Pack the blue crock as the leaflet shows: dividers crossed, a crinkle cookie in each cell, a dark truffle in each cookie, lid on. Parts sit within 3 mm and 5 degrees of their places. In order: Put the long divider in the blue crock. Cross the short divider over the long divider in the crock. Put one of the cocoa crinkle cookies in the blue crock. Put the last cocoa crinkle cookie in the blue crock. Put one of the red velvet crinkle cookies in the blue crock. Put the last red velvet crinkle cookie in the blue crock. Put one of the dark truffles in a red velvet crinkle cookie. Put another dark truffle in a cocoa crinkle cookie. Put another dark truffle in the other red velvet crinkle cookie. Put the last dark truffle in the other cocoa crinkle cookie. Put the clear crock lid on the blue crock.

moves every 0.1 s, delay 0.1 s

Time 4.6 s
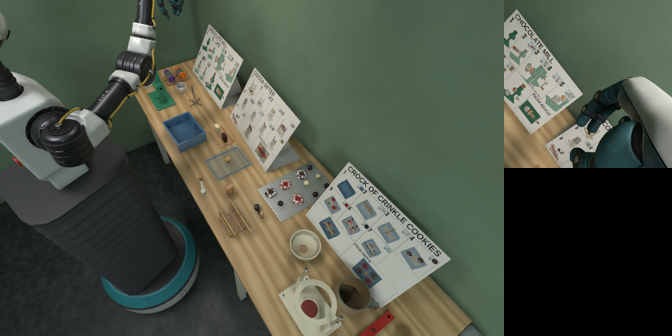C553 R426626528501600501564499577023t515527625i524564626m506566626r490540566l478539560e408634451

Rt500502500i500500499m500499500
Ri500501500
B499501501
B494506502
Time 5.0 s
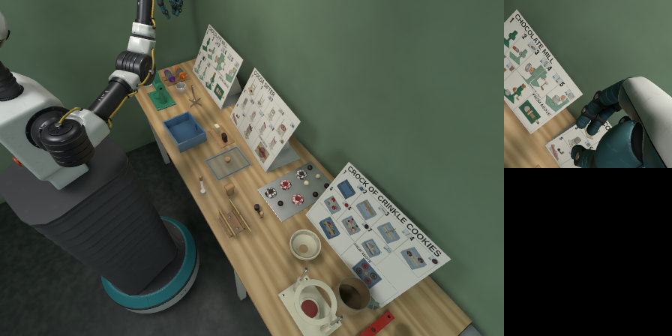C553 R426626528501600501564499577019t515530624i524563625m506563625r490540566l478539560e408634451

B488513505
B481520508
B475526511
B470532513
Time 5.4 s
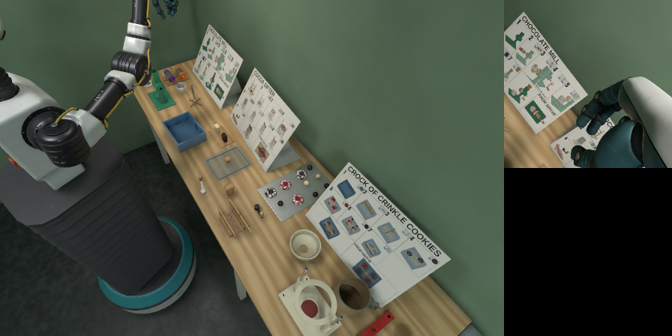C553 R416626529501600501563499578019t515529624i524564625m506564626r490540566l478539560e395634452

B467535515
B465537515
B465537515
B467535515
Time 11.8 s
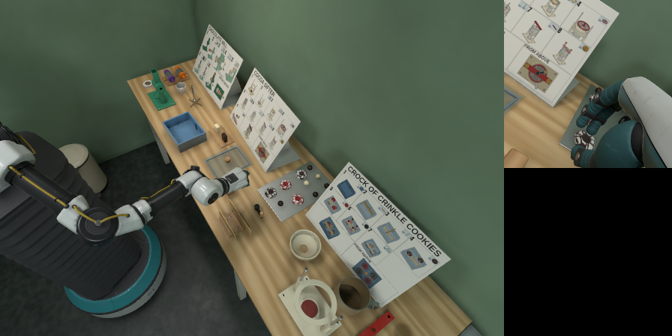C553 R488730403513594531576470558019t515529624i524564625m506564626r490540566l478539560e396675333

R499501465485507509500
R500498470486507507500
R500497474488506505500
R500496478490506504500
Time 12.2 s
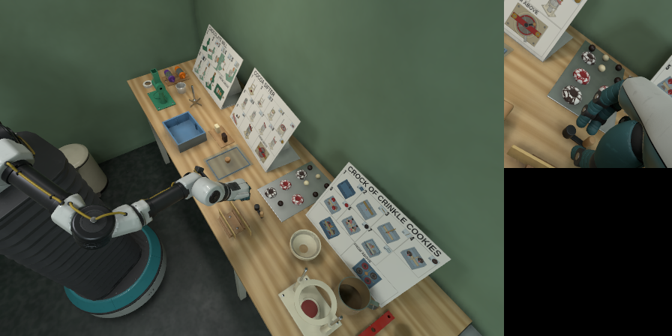C553 R488731389504599511584491554019t515529624i524564625m506564626r490540566l478539560e399667329

R499496482492505503500
R499496488494503502500
R498497493496502501500
R498497497
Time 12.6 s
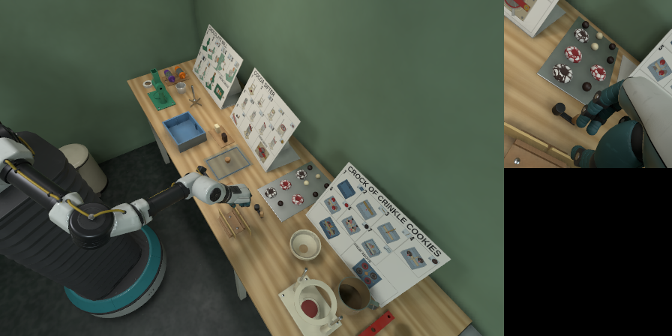C553 R488731382500600501587499550019t515529624i524564625m506564626r490540566l478539560e400663328

hold
hold
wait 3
R498498501
hold
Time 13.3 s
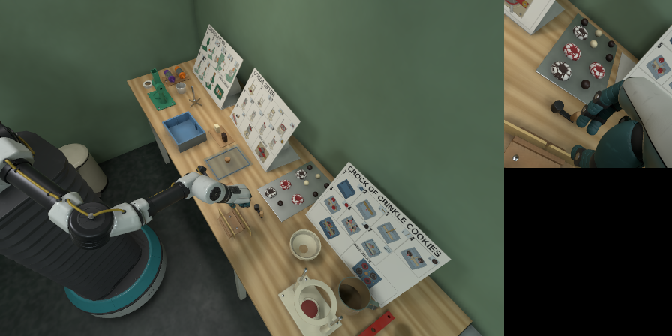C553 R488731382500600500587500549019t515529624i524564625m506564626r490540566l478539560e400662328

hold
hold
R502516497500499500500
R506535494
R508549494500498500500
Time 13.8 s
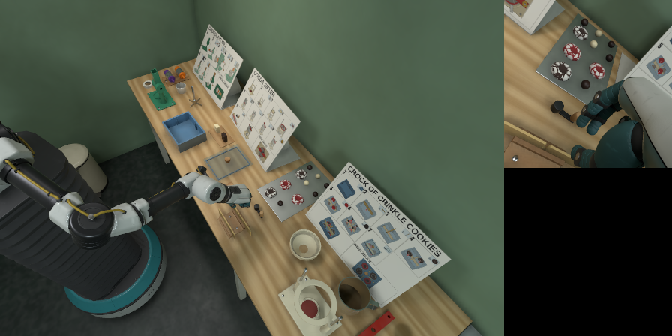C553 R489732381500600500587500549019t515529624i524564625m506564626r490540566l478539560e399665329

R508547495499498499500
R504538498499498499500
R500526499
R499517500
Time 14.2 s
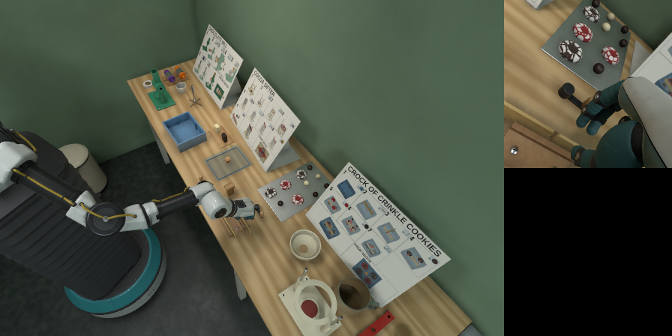C553 R492752379500600500586500552019t515529624i524564625m506564626r490540566l478539560e397683345

R498513500
R498509500
R498505500
R498501500
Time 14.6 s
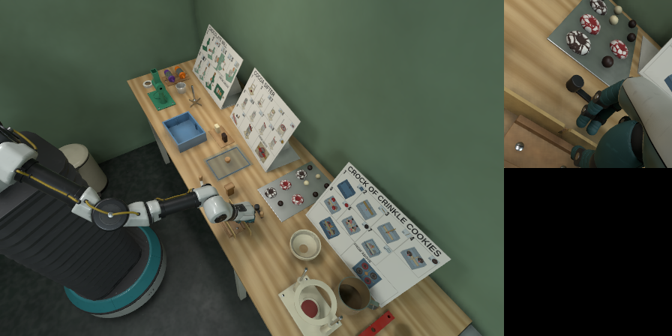C553 R492757379500600500585500552019t515529624i524564625m506564626r490540566l478539560e397685349

hold
hold
hold
Rt500505500i500495500m500494500
hold
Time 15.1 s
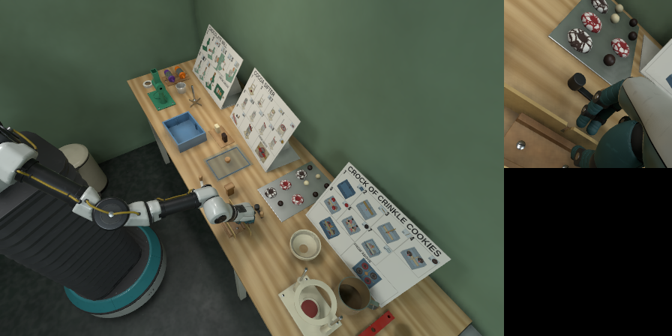C553 R492758379500600500586500552019t515529624i524564625m506564626r490540566l478539560e397685349

Rt500505500i500495500m500494500
Rt500505500i500495500m500494500
Rt500505500i500495500m500494500
Rt500505500i500495500m500494500
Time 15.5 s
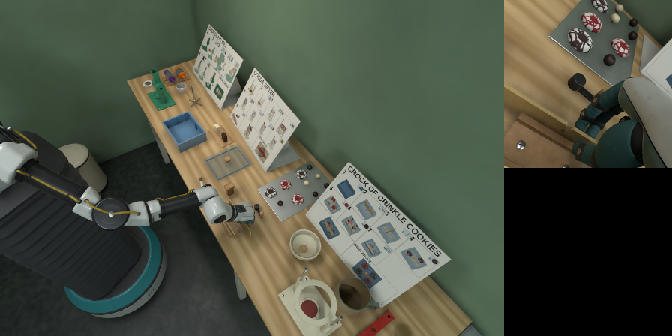C553 R492758379500600500586500552007t515535625i524558625m506556626r490540566l478539560e397685349

R498496500t500502500i500495500m500498499
R499489500t500505498i500498499m500497498
R499480500t501512496i499496498m499494497r500501498l501500498
R498467501t502519493i498494497m499491496r500500497
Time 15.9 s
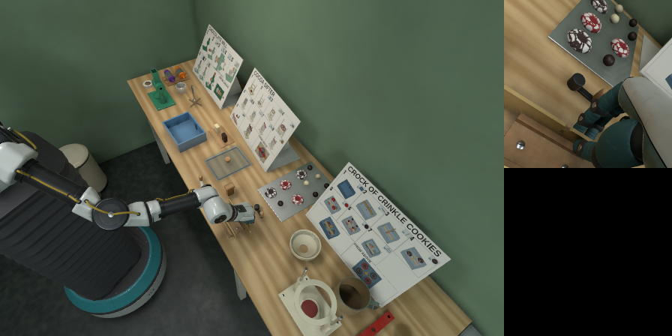C553 R492756379500600500586500552001t515537625i524553625m507553626r490540566l478539560e397684347

R496460505t502519493i498492497m499490495l501501497
R491459519500499500500m499490495r500500497
R485465536r500500497l501501498
R479476548500498501500l500500498
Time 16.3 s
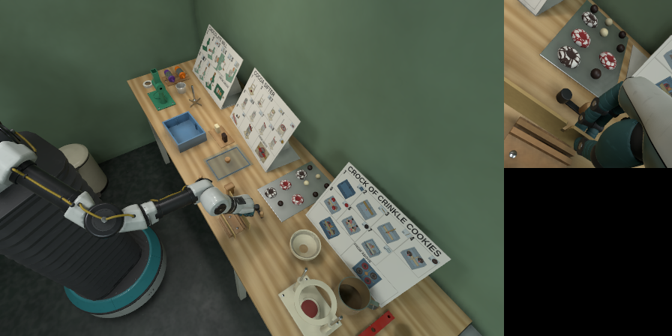C553 R491744381501600500585500552000t515539624i524554625m507553626r490540562l479540557e397679339

R477484554r500501497l500500498
R475491555
R474496555r500501497l500501498
R472498554500501500500
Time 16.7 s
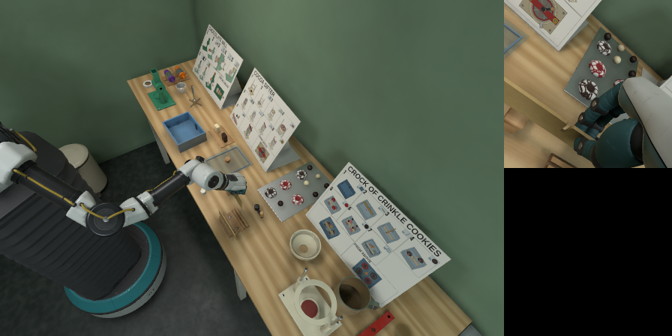C553 R482737404500600499585500553000t515539624i524553625m506552626r490541559l478540554e394687347

R470499553500502500500
R469498553500503500500r500501499l500501498
R468498552500503500500
R467498552500504500500
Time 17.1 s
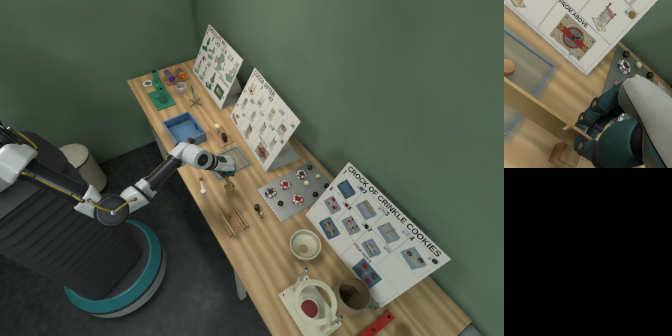C553 R471737425500600500586500551000t515539624i524553625m506552626r490542557l478542552e388698364

R467499551500504500500r500501499
R467498552500505500500
R467498552500505500500
R468498552500505500500
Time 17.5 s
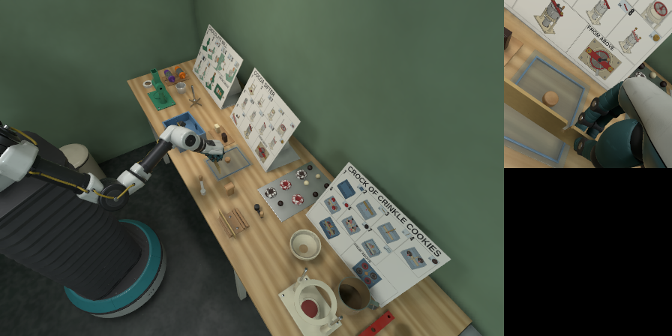C553 R460737443500600500589501546000t515539624i524553625m506552626r490542556l478542551e380704379

R468499551500505500500
R469498551500504499500
R468498551500504499500
R468498551500503500500
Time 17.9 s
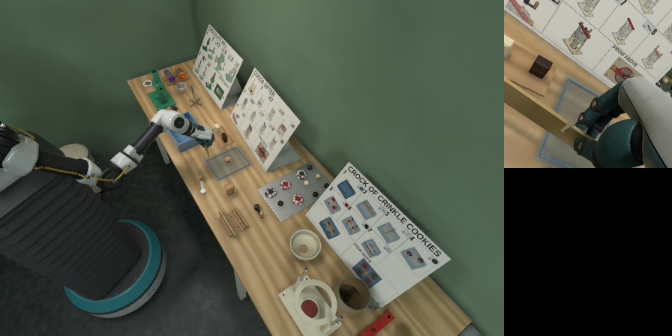C553 R448737464500600500592501540000t515539624i524553625m506552626r490543556l478542551e369705399

R467498550500503500500
R467498549
R467498546501502500500
R469498542
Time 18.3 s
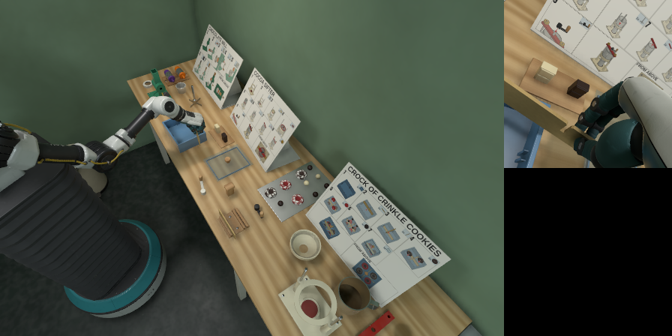C553 R436737484500600499593501537000t515539624i524554625m506552626r490543556l478542551e360700416

R473498536
R477498529
R482498522
R489498512
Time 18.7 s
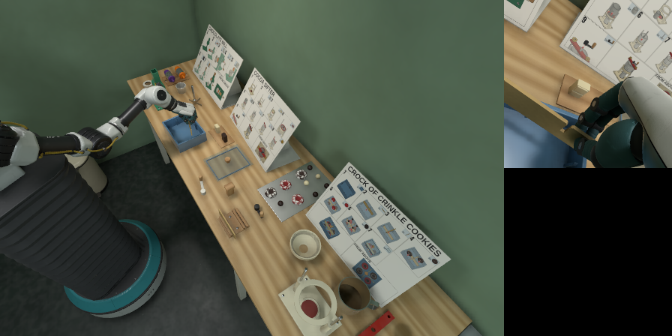C553 R426737499500600500593501536000t515539624i524554625m506552626r490543556l478542551e355694426

hold
hold
R499498500
hold
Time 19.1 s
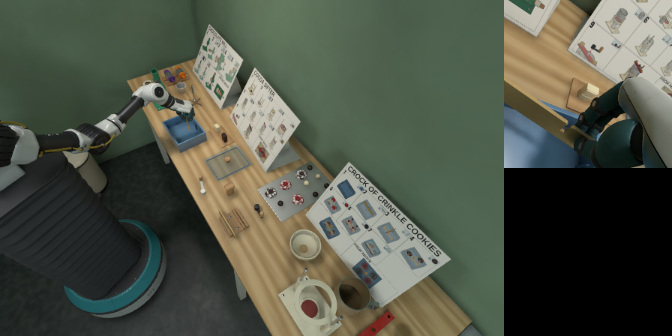C553 R424737502500600500593500535000t515539624i524554625m506552626r490543556l478542551e354692428

hold
R496505500502498497500
R494511499504496495500
R494516498503497495500
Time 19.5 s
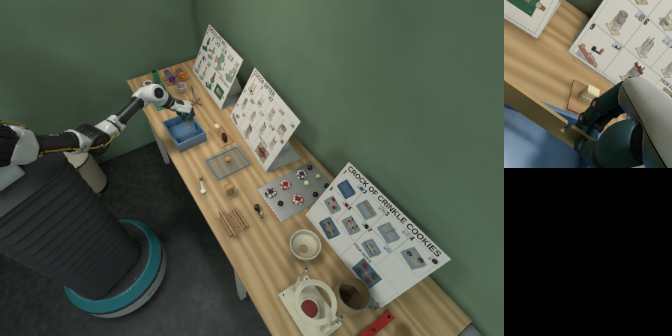C553 R423738502502600502593498537000t515539624i524554625m506552626r490543556l478542551e353693427

R497514499
R498513500
R499510499500499500500
R497505497500493500500
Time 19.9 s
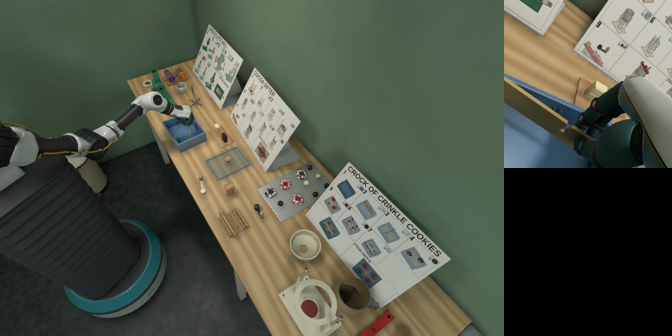C553 R422745502505600504592494539000t515539624i524554625m506552626r490543556l478542551e351696425

R493502495500487500500t501518493
R491500494500483500500
R491500494500483500500
R494499496500489500500
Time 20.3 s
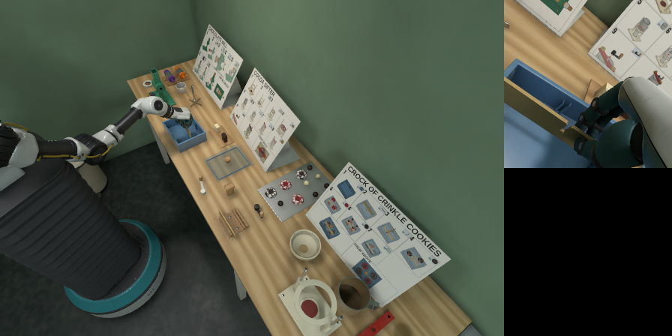C553 R420746500504600504584494554000t515539624i524554625m506552626r490543556l478542551e350699421

hold
hold
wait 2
R499498499
R500498498
